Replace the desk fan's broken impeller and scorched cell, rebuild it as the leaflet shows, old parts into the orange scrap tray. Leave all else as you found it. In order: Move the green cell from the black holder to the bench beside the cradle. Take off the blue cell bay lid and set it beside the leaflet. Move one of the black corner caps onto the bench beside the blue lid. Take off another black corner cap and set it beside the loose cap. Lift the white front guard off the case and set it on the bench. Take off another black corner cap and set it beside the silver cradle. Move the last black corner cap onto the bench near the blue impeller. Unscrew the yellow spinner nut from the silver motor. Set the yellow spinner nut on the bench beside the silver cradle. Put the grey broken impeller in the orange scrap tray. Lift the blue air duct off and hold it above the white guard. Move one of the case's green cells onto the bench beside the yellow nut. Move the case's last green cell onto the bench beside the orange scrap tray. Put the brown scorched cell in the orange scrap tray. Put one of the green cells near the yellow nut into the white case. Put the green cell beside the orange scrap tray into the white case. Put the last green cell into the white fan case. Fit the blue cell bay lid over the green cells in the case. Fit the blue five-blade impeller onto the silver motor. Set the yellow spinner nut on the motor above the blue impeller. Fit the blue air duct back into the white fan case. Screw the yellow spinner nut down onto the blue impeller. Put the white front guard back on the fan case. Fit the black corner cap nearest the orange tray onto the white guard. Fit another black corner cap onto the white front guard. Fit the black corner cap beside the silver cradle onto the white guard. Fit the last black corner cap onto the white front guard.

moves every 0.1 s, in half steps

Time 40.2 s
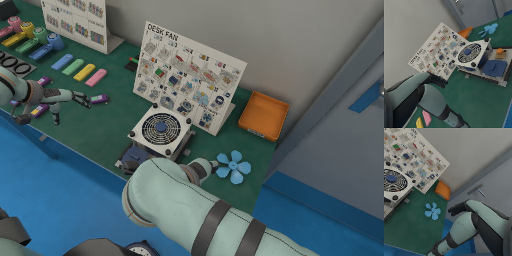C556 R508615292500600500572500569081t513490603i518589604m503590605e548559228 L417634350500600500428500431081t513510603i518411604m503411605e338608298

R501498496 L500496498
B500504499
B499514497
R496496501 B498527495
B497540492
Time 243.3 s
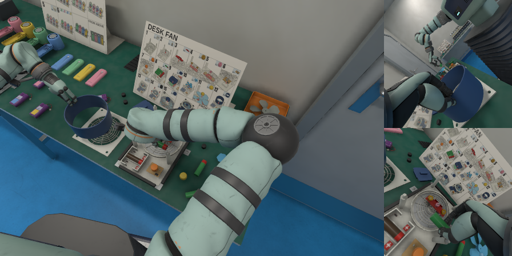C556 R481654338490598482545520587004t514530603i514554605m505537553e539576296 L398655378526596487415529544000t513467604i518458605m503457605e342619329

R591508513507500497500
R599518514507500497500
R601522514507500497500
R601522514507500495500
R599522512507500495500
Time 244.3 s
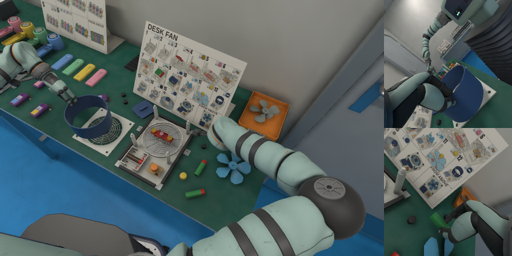C556 R538666347496600493546508588004t514530603i514554605m505537553e558583271 L398655378525596487415529544000t513467604i518458605m503457605e342619329

R597520514507500495500
R597520514508500497500
R591520515508500497500
R573518512
R549518507505500497500
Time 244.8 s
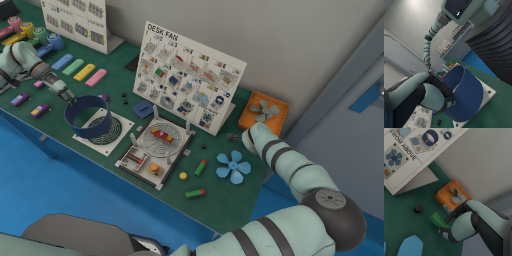C556 R563672351499600498546502589004t514530603i514554605m505537553e560587268 L398655378525596487415528544000t513467604i518458605m503457605e342619329

R524524503
R506530501
R500524500
R498514498t501513495i501487496
R498506498t500505499i500495499
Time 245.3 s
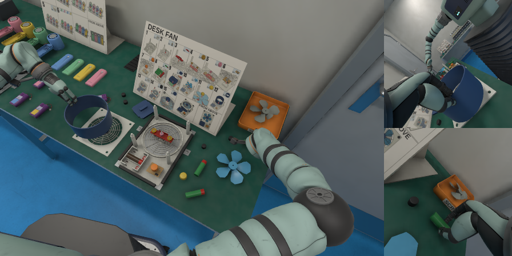C556 R567679352500600500546500589004t514530603i514554605m505537553e559592270 L398655378525596487415528544000t513467604i518458605m503457605e342619329

R498500498t500499500i500501500
Rt500499500i501501500
Rt500498500i501502500
Rt500498500i500502500
Rt500497500i500502500
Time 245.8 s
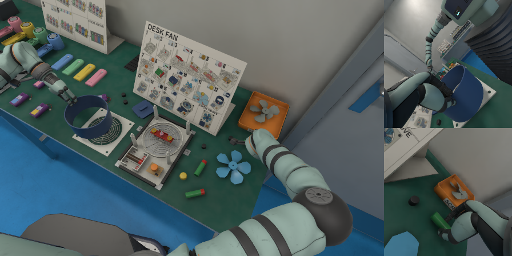C556 R567680352500600500546500589008t514527604i514557605m505537553e559592270 L398655378525596487415528544000t513467604i518458605m503457605e342619329

Ri500502500
Rt500495500i500501500m500499502
Rm500500505
Rt499496501i499500500m500500505
Rt499497501m500500505
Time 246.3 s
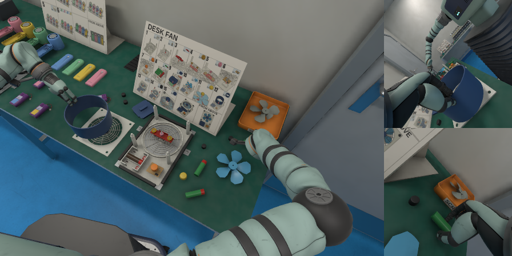C556 R567680352500600500546500589014t514522604i513559605m505537557e559592270 L398655378525596487415528544000t513467604i518458605m503457605e342619329

R498496498m500500505
Rm500499503
Rm500500502
Rm500500502
hold
R498484498
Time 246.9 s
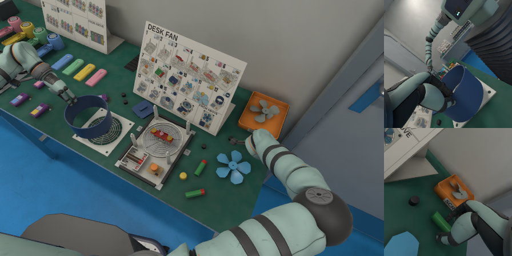C556 R567679352500600500546500589016t513520605i513559605m505536562e559592270 L398655378525596487415528544000t513467604i518458605m503457605e342619329

R496462497
R483456493t500498500i500502500
R461462490
R435470487
R411472483
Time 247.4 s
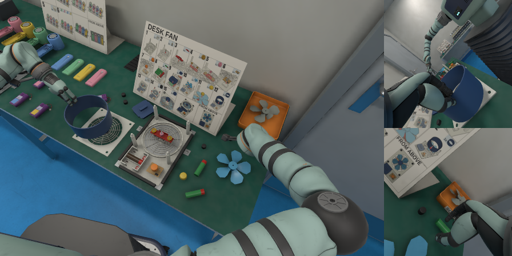C556 R556670350501600500546500589018t513518605i513561605m505536563e560587267 L398655378525596487415528544000t513467604i518458605m503457605e342619329

R400472482502500500500e495484509
R398470481
R396470479
R398472479500500500500
R398474479
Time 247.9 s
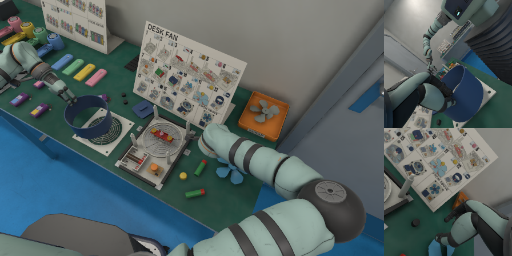C556 R528663345501600502546498589019t513518605i513561605m505537563e558584271 L398655378525596487415528544000t513467604i518458605m503457605e342619329

R398472479500500500500
R398472479
R396472479500500500500
R398472479e452486566
R400474480500500500500
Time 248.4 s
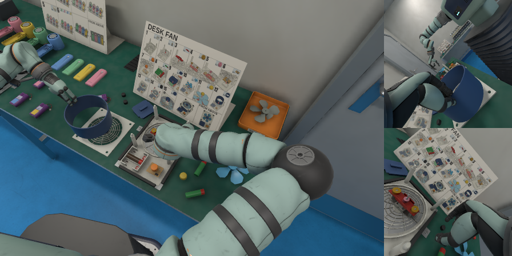C556 R503656341501600503547497588019t513518605i513561605m505537563e550581285 L398655378525596487415529544000t513467604i518458605m503457605e343619329

R406484480
R416502482500498500500
R419520484e432508565
R413536484502500500500e405500573
R410544483e389498571
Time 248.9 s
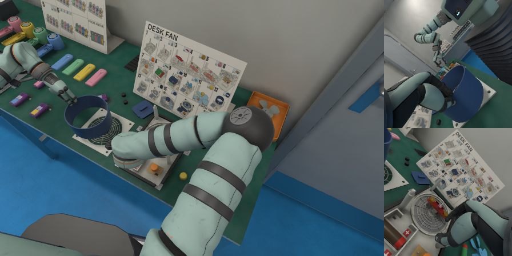C556 R478660337502600503546496589019t513518605i513561605m505537563e530580304 L398656378525596487415528544000t513467604i518458605m503457605e342620329

R410546481e380498560
R418544480500500500500e384502546
R436532485e399500530
R459520488e435500515
R485506494500500500500
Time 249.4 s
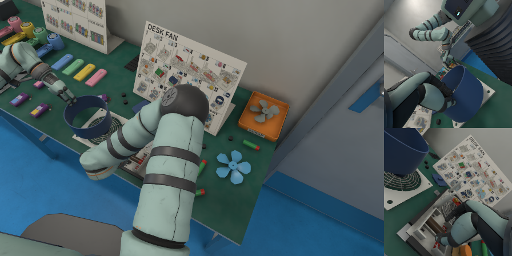C556 R458671333502600504547495588019t513518605i513561605m505537563e502580315 L398655378526596487415529544000t513467604i518458605m503457605e342620329

R498498498
hold
hold
hold
hold
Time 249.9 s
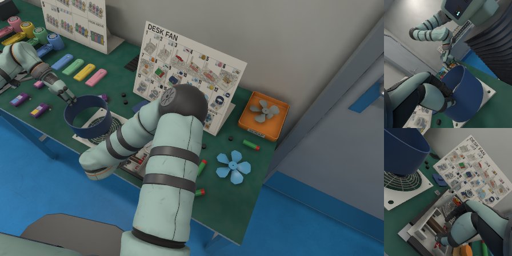C556 R458671333502600504546495588019t513518605i513561605m505537563e501580315 L398655378526596487415529544000t513467604i518458605m503457605e342619329

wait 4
R502498498
hold
R503496496
R503496496
hold
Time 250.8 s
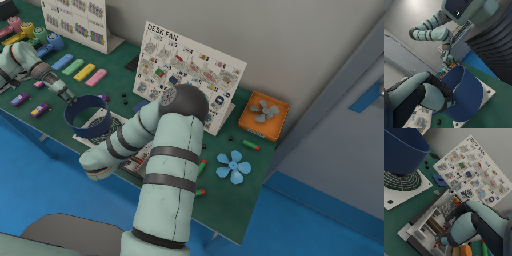C556 R458671333502600504546495588019t513518605i513561605m505537563e502579315 L398655378526596487415529544000t513467604i518458605m503457605e342619329

R502500498
R502514498e490506503
R502528498e479510505
R502524498502500500500e485512504
R501512496e492510503
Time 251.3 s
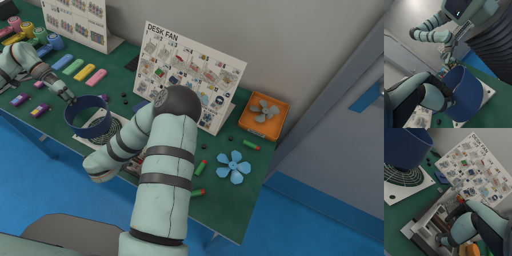C556 R458676333502600504546495588019t513518605i513561605m505537563e498581316 L398655378526596487415529544000t513467604i518458605m503457605e342619329

R499502492
R498500488
R495496489
R495498489
R497496492i500498500
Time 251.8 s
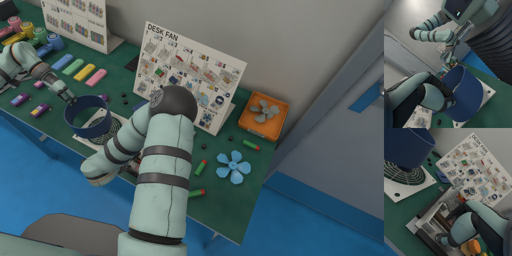C556 R457676331502600505546495588020t513518605i513564605m505537563e496582316 L398655378526596487415529544000t513467604i518458605m503457605e342619329

R499494494
R501492494i500495500
R501490494i500494500
R499490494i500493500
R499490492
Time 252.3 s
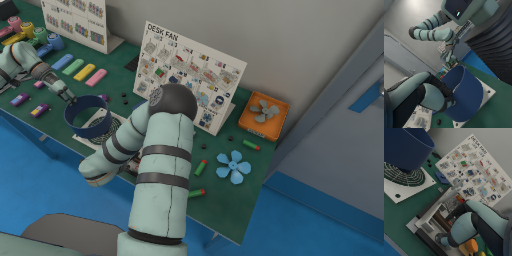C556 R457674331502600505546495589020t513518605i512564606m505536563e496580316 L398655378526596487415529544000t513467604i518458605m503457605e342620329

R497490490i501492499
R497490490
R498492488i501491498
R496494485
R496496485i501492498
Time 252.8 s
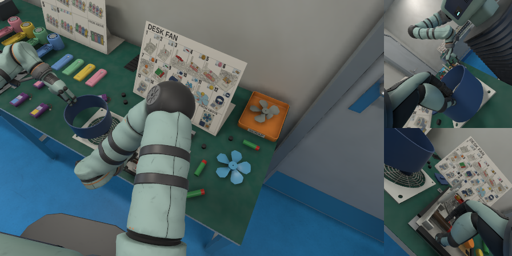C556 R455672328503600505546494588019t513518605i512562605m505536563e495578316 L398655378526596487415529544000t513467604i518458605m503457605e342620329

R496500487
R496502487
R496504485
R494504485i500498500
R496502487t500503500i500500501e488500500
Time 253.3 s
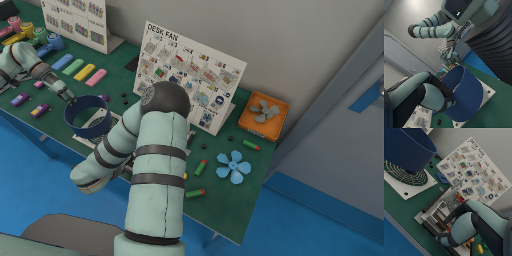C556 R454673325502600505546495588016t513518605i513554604m505536563e493579316 L398655378526596487415529544000t513467604i518458605m503457605e342620329

R501494496502500498500t500506500i499500502
R505486505507500497500t500502500i500503501
R510486514513500494500t500508498i500496499m500500499
R511490520517500492500t500502500i499500500m500500499e472488498
R508494513511500494500m501500500e472490496
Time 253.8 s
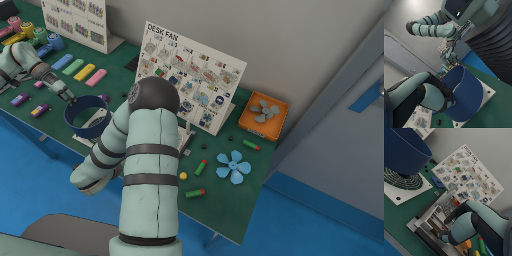C556 R456671328507599513546485588008t513524604i513553605m505537562e488576315 L398655378525596487415529544000t513467604i518458605m503457605e342620329

Ri500502501m500500501
R502496498502500500500
hold
hold
hold
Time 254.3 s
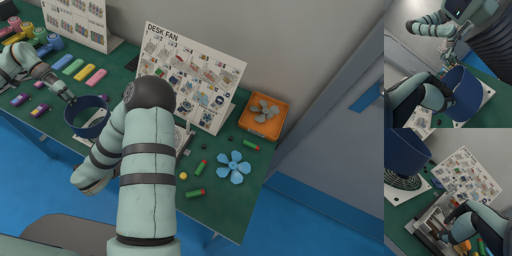C556 R456671329508599515546483587010t513523605i513555606m505536563e486575315 L398655378526596487415529544000t513467604i518458605m503457605e343619329

hold
hold
R501510496
R501522496
R500520498
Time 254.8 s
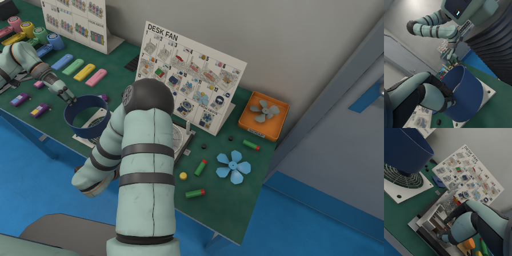C556 R456673329508599515545483587010t513523605i513555606m505536563e485577316 L398655378526596487415529544000t513467604i518458605m503457605e343619329

R500514498
R500512498
R502510498
hold
hold
Rt499499500i499497500
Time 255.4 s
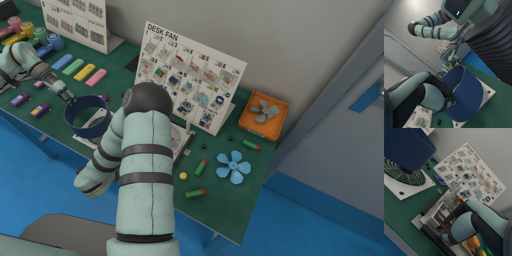C556 R456677329508599515546483587008t513526604i513555606m505536563e484580316 L398655378526596487415529544000t513467604i518458605m503457605e343619329

Ri500495500
Ri500494500
Rt500501500i501496499m500500499
R501500496t500508498i501491497m500500498
Rt501514496i502486495m500500497
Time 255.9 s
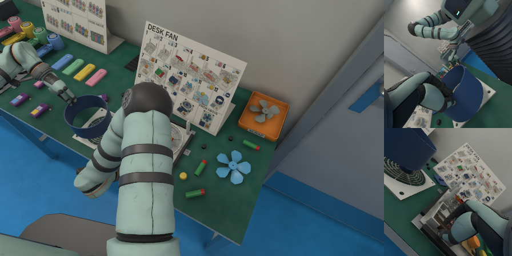C556 R456677329508599515546483587006t513526604i513552605m505537562e484580316 L398655378526596487415529544000t513467604i518458605m503457605e343619329

Rt501515495i502484494
Rt501515495i503484494m500500497
hold
Rm500500497
hold
R502498498
R502490498m500500497
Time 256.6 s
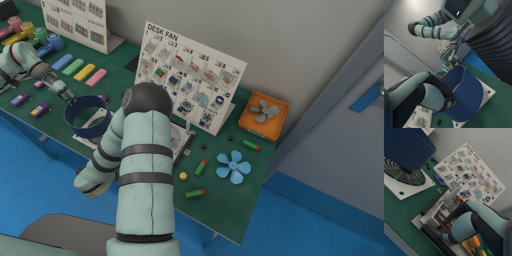C556 R456677329508599515546483587005t513527604i513552605m505537557e484580316 L398655378526596487415529544000t513467604i518458605m503457605e343619329

R500482498
R500476498
R503476496t502515495m500500498
R503476496
R500478498
